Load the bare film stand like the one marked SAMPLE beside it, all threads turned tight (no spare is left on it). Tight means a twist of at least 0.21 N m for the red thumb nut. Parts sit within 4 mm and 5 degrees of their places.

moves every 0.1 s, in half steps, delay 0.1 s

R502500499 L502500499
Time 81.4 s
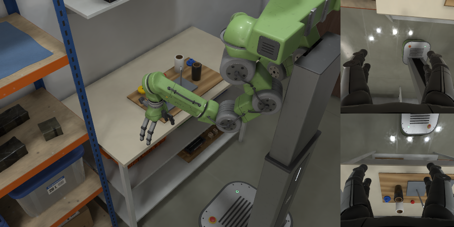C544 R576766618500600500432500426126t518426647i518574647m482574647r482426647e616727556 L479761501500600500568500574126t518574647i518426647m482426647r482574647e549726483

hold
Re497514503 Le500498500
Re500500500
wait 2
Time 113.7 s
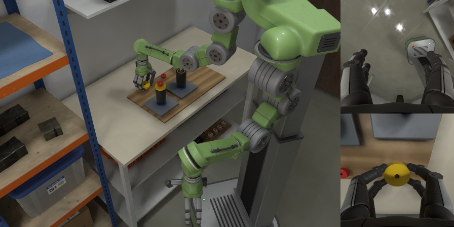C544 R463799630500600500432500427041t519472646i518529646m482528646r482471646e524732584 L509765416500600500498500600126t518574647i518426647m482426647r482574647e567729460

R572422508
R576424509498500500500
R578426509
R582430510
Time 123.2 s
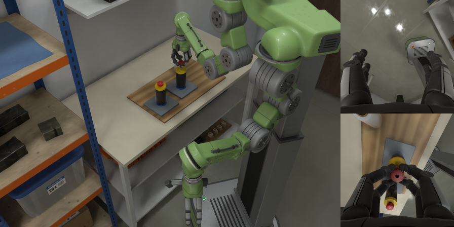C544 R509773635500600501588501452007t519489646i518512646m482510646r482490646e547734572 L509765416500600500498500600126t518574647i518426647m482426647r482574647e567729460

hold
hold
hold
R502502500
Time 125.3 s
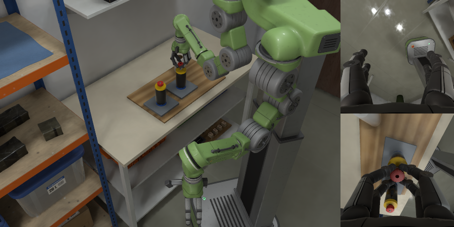C544 R508776634500600500588500452005t519490645i518511646m482510646r482490646e547736572 L509765416500600500498500600126t518574647i518426647m482426647r482574647e567729460

hold
hold
R502504500
R502508500t499507497i501489495m501491496r501510496
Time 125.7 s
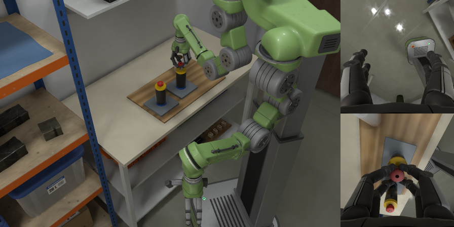C544 R509776634500600500588500452005t519490646i518511646m482510646r482490646e547736572 L510765416500600500498500600126t518574647i518426647m482426647r482574647e567729460

R502512499
R502516499
R501500502500500500500i501489496m501491497r501511496
R502498500t499508497i501489496m501491496r501511495
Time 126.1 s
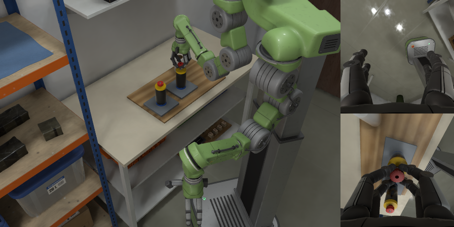C544 R509775634500600501588501452005t519490646i518511645m482510646r482490646e547736572 L510766416500600500498500600126t518574647i518426647m482426647r482574647e567729460

Ri501489496m501490496r501511495
Ri501488495m501490496r501510495
Rt499507497i501488495m501490496r501510495
Ri501488495m501490496r501510496
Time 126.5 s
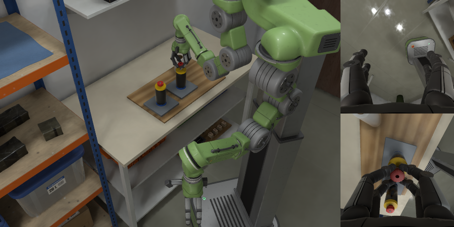C544 R509776635500600501588501452005t519490646i518511646m482510646r482491646e547736571 L509765416500600500498500600126t518574647i518426647m482426647r482574647e567729460

Ri501488495m501490496r501510496
R502502500i501487495m501490496r501510496
Ri501487495m501490496r501511496
R500504498i501488495m501490496r501511495
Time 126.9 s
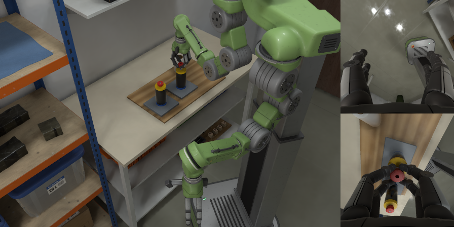C544 R509776635500600501588501452005t519490646i518511646m482510646r482491646e547736571 L510765416500600500498500600126t518574647i518426647m482426647r482574647e567729460

R500502498i501488495m502490496r502511495
Ri502488495m502490496r502510495
Ri502489495m502491496r502510496
R500502498i502489495m502491496r502509496
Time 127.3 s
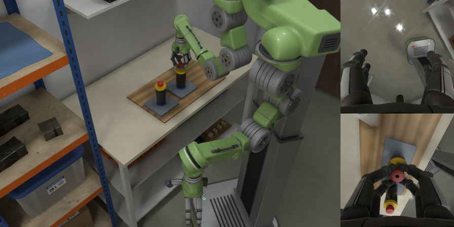C544 R509776634500600501588501452005t519490646i518511646m482510646r482491646e547736571 L510765416500600500498500600126t518574647i518426647m482426647r482574647e567729460

Ri502489495m502490496r502510496
Ri502488495m502490496r502510496
R500502498i502488495m502490496r502510495
R500502498498500500500i502488495m502490496r502511495
Ri502488495m502490496r502511495
